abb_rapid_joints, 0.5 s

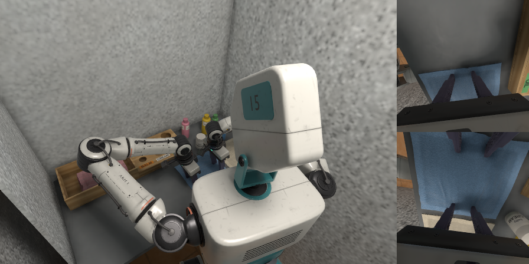R joints 115 14 -116 105 -75 77 -23, 406 -78 817, 5 -20 -98, 96 26 0, 49. L joints 114 34 -114 123 99 -59 9, 366 68 818, 6 -20 -98, 96 26 0, 51. Torso joints 242. Base. Camera -226 286 1666, 70 -28 -66, -34 -94 4
T_ROB_R: MoveAbsJ [114.6,14.1,-116.1,104.8,-75.0,77.0,-22.6], vmax, fine, tool0;
T_ROB_R: g_MoveTo 48.6;
T_ROB_L: MoveAbsJ [113.6,34.0,-114.5,123.2,98.9,-59.0,9.3], vmax, fine, tool0;
T_ROB_L: g_MoveTo 51.0;
Set_torso [241.6];
Set_base [0.0,0.0,0.0];

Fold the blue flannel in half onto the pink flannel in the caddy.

T_ROB_R: MoveAbsJ [114.4,13.8,-116.3,104.6,-75.2,77.1,-22.6], vmax, fine, tool0;
T_ROB_R: g_MoveTo 42.7;
T_ROB_L: MoveAbsJ [113.5,34.0,-114.6,123.2,98.6,-58.8,9.5], vmax, fine, tool0;
T_ROB_L: g_MoveTo 44.0;
